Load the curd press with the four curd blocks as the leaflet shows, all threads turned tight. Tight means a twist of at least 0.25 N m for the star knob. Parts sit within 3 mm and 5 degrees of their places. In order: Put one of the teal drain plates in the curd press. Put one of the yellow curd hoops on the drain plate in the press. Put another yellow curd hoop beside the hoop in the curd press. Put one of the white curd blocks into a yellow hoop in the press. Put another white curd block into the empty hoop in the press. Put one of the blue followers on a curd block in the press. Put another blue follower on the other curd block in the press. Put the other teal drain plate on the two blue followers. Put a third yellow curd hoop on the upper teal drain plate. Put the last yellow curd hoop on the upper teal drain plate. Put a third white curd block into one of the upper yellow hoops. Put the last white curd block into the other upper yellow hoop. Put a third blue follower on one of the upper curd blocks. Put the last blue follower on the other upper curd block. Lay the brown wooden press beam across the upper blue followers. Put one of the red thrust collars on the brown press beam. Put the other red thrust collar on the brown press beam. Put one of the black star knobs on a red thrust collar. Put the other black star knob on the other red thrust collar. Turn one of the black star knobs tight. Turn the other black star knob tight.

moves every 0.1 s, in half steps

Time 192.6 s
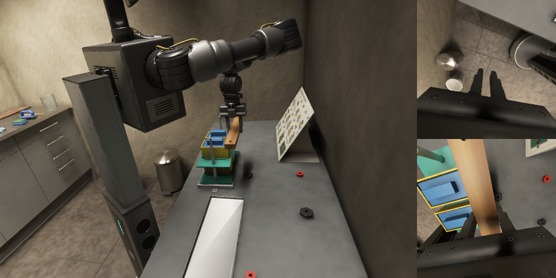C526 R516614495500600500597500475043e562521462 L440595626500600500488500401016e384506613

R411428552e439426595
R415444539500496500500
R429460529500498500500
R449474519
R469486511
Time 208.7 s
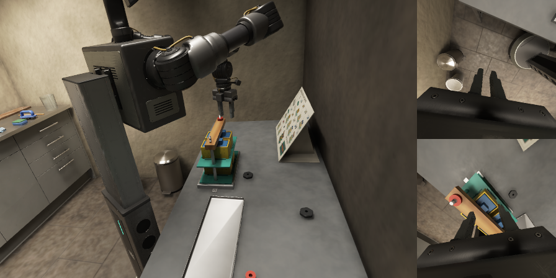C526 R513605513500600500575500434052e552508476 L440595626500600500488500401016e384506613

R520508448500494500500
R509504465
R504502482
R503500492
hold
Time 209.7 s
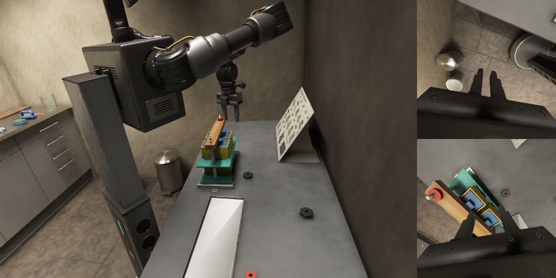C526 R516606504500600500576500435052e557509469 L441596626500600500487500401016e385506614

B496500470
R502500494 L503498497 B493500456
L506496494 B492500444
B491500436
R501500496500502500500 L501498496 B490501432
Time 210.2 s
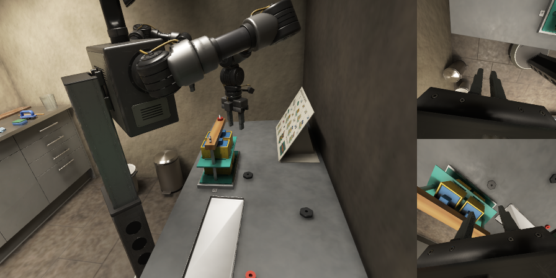C526 R519607481500600500562500421052e553509442 L471595615500600500468500405016e410506615

B490501430
B491501433
B492501441
B493500448
B496500462
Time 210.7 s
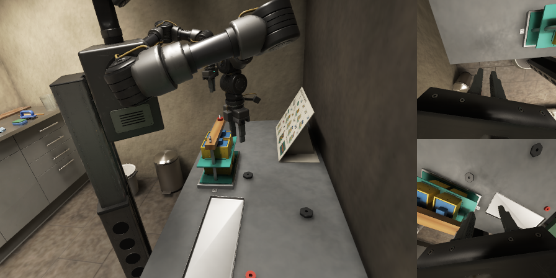C526 R517607455500600500542500409052e541509408 L500595597500600500448500415016e442506610

R499500504 L497500503 B498500475
hold
R500500506500498500500 L498502506
hold
hold
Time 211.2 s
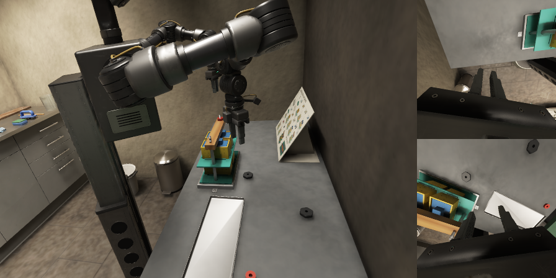C526 R517607453500600500540500409052e538509403 L503596595500600500445500416016e447506608

hold
hold
hold
hold
hold
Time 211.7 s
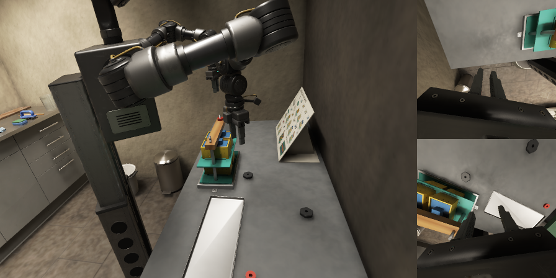C526 R517607453500600500540500408052e538509403 L503595595500600500445500416016e447506608

R500500494
R499502483
R497506463500498500500
R495512446500496500500
R494524424500494500500
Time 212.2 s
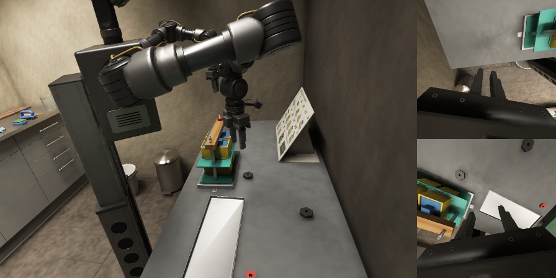C526 R516608444500600500542500409052e538510397 L503595595500600500445500416016e447506608

R493538407500492500500
R493554394500490500500
R492564386500488500500e484556389
R492570386500486500500e475556386
R491570389500486500500
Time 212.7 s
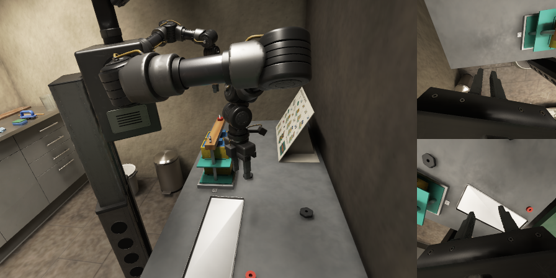C526 R514624416500600501551501414052e536522370 L503595595500600500445500416016e447506608

R490572391500486500500e448570373
R490572391500486500500e430572373
R489570389498486499500e421562377
R489568389499486497500e415544389
R489568389501486498500e402538396
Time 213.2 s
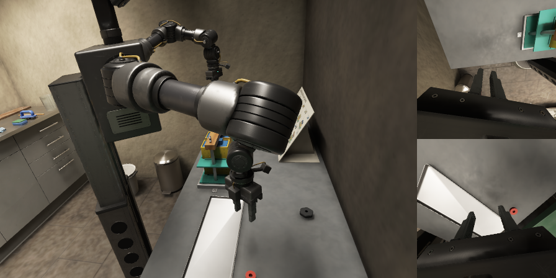C526 R512642388500600500561500421052e518538339 L503595595500600500445500416016e447507608

R491566389500488500500e402530408
R491562394500488500500e414518429
R494558403500490500500e434504446
R496546423501492498500
R498536442
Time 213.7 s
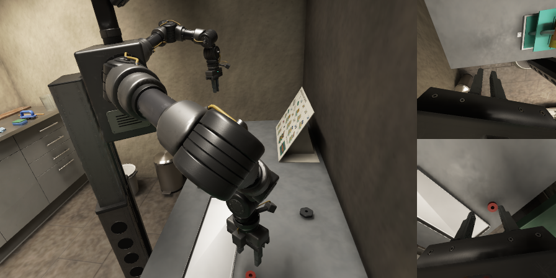C526 R510657363500600500568500427052e498543322 L503595595500600500445500416016e447506608

R499522464500496500500
R500512481500498500500
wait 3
R500500500
hold
hold
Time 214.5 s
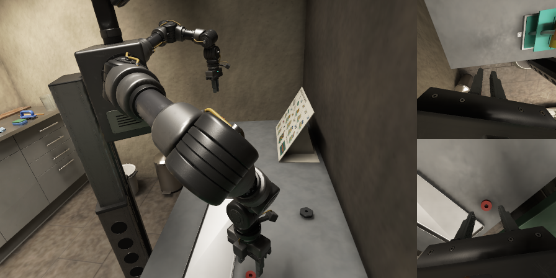C526 R510660359500600500569500427052e496543320 L503595595500600500445500416016e447506608

R500506500
R500514500
R498528499
R497540501e507528511
R497544501
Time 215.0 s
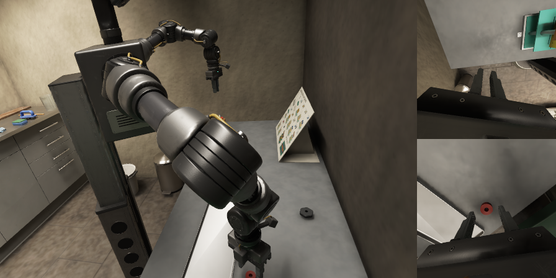C526 R510666360500600500569500427052e497546322 L503595595500600500445500416016e447506608

R498538499
R500526500
R500514500
R500506500
hold
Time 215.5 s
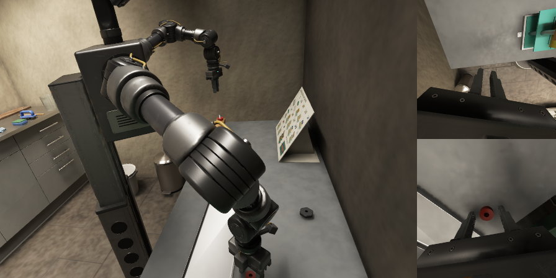C526 R510671359500600500569500427052e499551324 L503595595500600500445500416016e447506608

hold
hold
R500500500500500500469
hold
hold
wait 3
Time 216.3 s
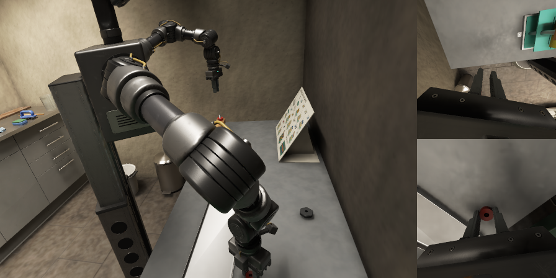C526 R510671359500600500569500427028e499551324 L503595595500600500445500416016e447506608

R500496500500500500492
R500492500
R499484502
R498474506
R496462524
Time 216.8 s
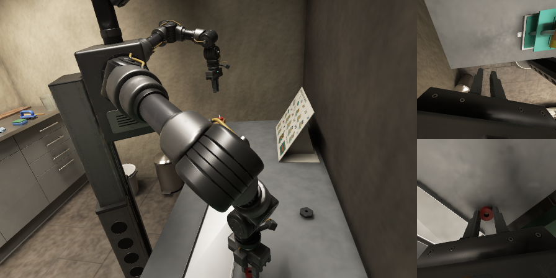C526 R510667360500600500569500427028e498549323 L503595595500600500445500416016e447506608

R492454548
R490448575
R488444593
R487440603
R487436608e578498568
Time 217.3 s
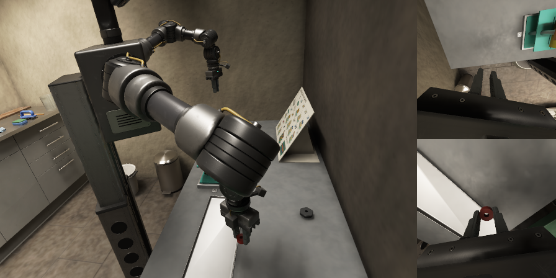C526 R507653382500600501569500427028e506548328 L503595595500600500445500416016e447506608

R487434609
R485434609
R484436611
R484436611e592476649
R484436613e589448669
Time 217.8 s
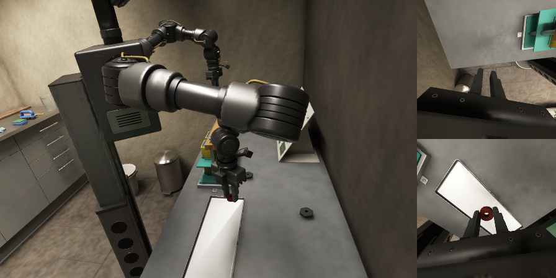C526 R503636410500600501569500428028e529545357 L503595595500600500445500416016e447506608

R484436611e572428676
R484434613
R480434611e528416668
R477434608e507408656
R475432606e492408637
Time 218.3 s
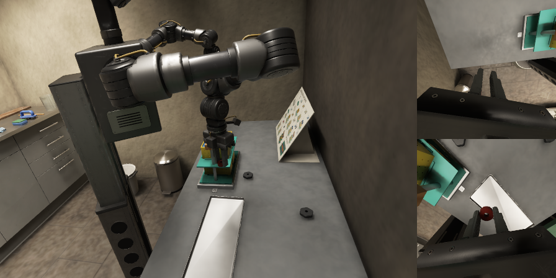C526 R498619439500600500569500427028e540524402 L503596595500600500445500416016e447507608

R473430605
R473428605
R473436599
R475438593
R480448580
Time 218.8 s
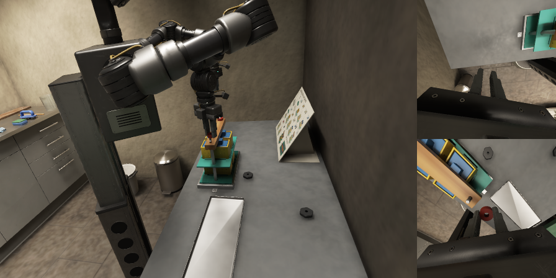C526 R491601464500600500569500427027e533505428 L503595595500600500445500416016e447506608

R483460564
R488472542500500500504
R494484525
R498492512
hold
